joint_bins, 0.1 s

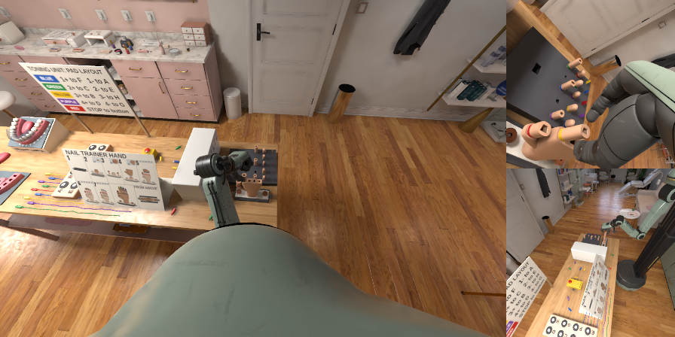R joints -14 8 125 -36 -102 11, 543 -12 1054, -8 -33 -94, 94 -35 5, 17, tips 19 30 149, 20 82 150, 8 52 87, -13 48 78. Torso joints 752. Base. Head -6 55. Camera 101 -8 1722, 57 -6 -82, -10 -99 0

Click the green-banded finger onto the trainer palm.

131 131 129 133 129 119 39 128 128 128 128 128 128 128 128 128 128 128 128 128 128 128 128 128 128
